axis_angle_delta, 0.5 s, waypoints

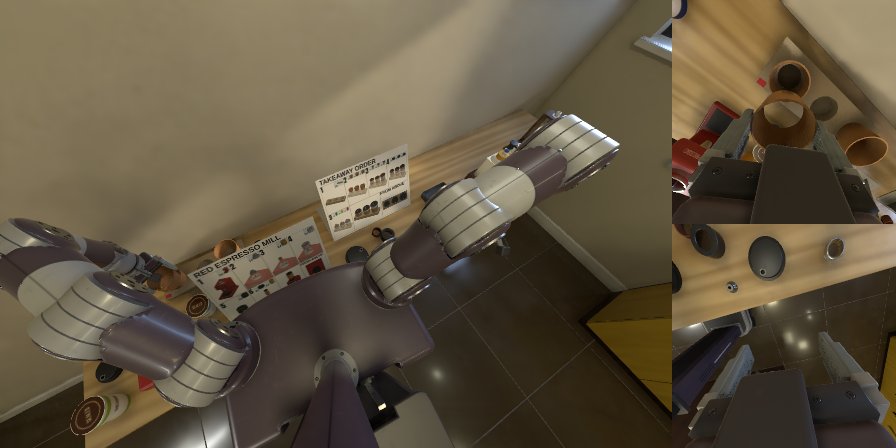R 96 -544 228, 0 0 -100, 0 -100 0, 94. L 412 449 164, 0 3 -100, 57 -82 -2, 84. Base. Camera -1 -26 936, 42 -18 -89, -40 -91 0

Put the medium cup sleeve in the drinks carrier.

right position: 0.0 -0.1 0.0; rotation: 0.74 -0.68 -0.03 0.1
left position: 4.2 -8.9 -4.8; rotation: -0.09 -0.06 0.99 14.8; gripper: 8.0
base: 0.0 0.0 0.0
